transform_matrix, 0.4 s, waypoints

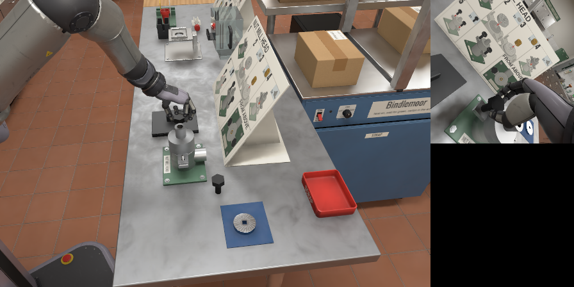R 508 -114 932, 0 0 -100, 87 -48 0, 24, tips 12 21 104, 20 58 105, 3 58 104, -8 34 51. Base. Camera 171 -750 1491, 43 60 -68, 81 -59 -1
matrix: 0.485 0.875 0.001 0.508 0.875 -0.485 0.000 -0.114 0.001 0.001 -1.000 0.932; gripper: 0.024; thumb: 0.012 0.021 0.104; index: 0.020 0.058 0.105; middle: 0.003 0.058 0.104; ring: -0.008 0.034 0.051
base: 0.000 0.000 0.000

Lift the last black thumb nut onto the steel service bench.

matrix: 0.307 0.952 0.000 0.508 0.952 -0.307 0.003 -0.114 0.003 -0.001 -1.000 0.940; gripper: 0.010; thumb: 0.013 0.034 0.101; index: 0.019 0.051 0.103; middle: 0.005 0.051 0.103; ring: -0.008 0.035 0.048
